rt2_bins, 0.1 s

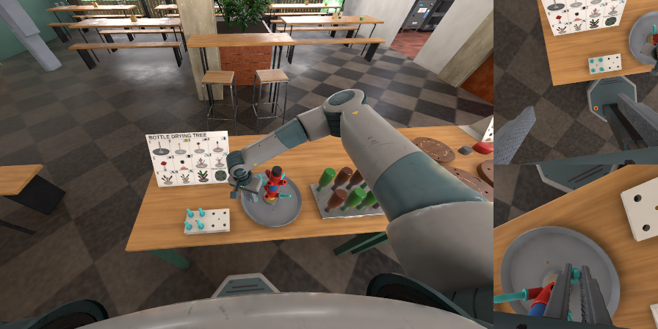R 485 -52 146, 0 -21 -98, 50 85 -18, 14. L 447 359 723, 0 0 -100, 0 -100 0, 128. Base. Camera 132 -3 819, 64 -5 -77, -7 -100 0

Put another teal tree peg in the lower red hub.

0 128 123 128 124 126 130 255 128 128 128 128 128 128 0 128 128 128
